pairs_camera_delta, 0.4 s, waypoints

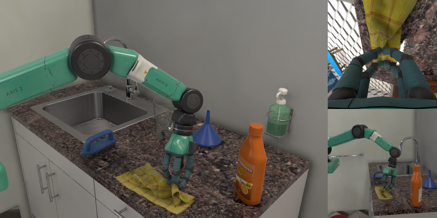R 36 219 940, -13 98 13, 64 -2 77, 0, tips 18 -6 148, 18 8 148, -18 7 147, -18 -2 146. Camera 636, 1 -92 -39

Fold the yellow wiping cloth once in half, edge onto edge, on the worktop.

position x=+9 y=+15 z=+17 rotation rx=+7.4 ry=-0.1 rz=-1.9 thumb thumb_x=+0 thumb_y=+36 thumb_z=-26 index index_x=+0 index_y=-49 index_z=-40 middle middle_x=+0 middle_y=-46 middle_z=-39 ring ring_x=+0 ring_y=+43 ring_z=-38
